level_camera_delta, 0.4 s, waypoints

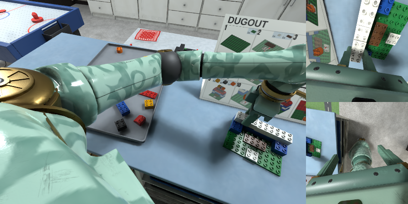R 360 148 -194, 0 100 0, 2 0 -100, 110. L 311 395 250, 0 100 1, -55 1 -84, 30. Base. Head 50 51. Camera 444, 0 78 63, 100 0 0

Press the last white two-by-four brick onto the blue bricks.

R500500500 L499515500500500500470 B500500500
